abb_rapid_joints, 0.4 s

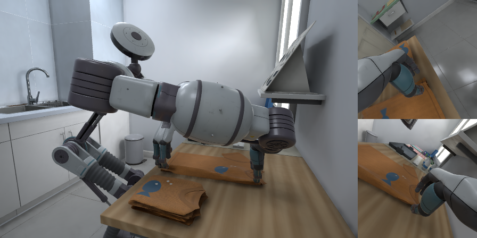R joints -41 102 63 82 147 -66 -88, 694 -518 56, 8 22 -97, 28 93 23, 45, tips 22 26 153, 30 91 154, 6 91 154. L joints 118 -14 -88 98 80 -69 6, 376 -422 56, 5 19 -98, 28 94 19, 45, tips 21 -25 153, 30 -90 155, 6 -90 154. Torso joints 288. Base. Camera 430 -1160 358, 0 98 -19, 100 1 1
T_ROB_R: MoveAbsJ [-40.6,102.5,63.2,82.4,147.1,-65.6,-87.8], vmax, fine, tool0;
T_ROB_R: g_MoveTo 44.6;
T_ROB_R: Set_thumb [21.7,25.7,153.1];
T_ROB_R: Set_index [30.0,90.7,154.1];
T_ROB_R: Set_middle [5.8,90.6,153.9];
T_ROB_L: MoveAbsJ [117.5,-14.0,-87.9,98.4,80.3,-69.4,5.7], vmax, fine, tool0;
T_ROB_L: g_MoveTo 44.7;
T_ROB_L: Set_thumb [21.2,-25.3,153.4];
T_ROB_L: Set_index [29.9,-90.3,155.0];
T_ROB_L: Set_middle [5.8,-90.4,154.2];
Set_torso [288.0];
Set_base [0.0,0.0,0.0];

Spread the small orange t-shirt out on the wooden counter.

T_ROB_R: MoveAbsJ [-36.3,102.9,62.6,84.9,139.1,-66.4,-80.3], vmax, fine, tool0;
T_ROB_R: g_MoveTo 44.7;
T_ROB_R: Set_thumb [21.6,25.5,153.8];
T_ROB_R: Set_index [30.1,90.8,154.1];
T_ROB_R: Set_middle [6.1,91.2,153.8];
T_ROB_L: MoveAbsJ [118.2,-10.8,-86.9,101.8,80.4,-64.1,6.0], vmax, fine, tool0;
T_ROB_L: g_MoveTo 45.0;
T_ROB_L: Set_thumb [21.2,-24.9,153.1];
T_ROB_L: Set_index [29.8,-90.2,155.0];
T_ROB_L: Set_middle [5.3,-90.7,154.5];
Set_base [0.0,0.1,0.0];
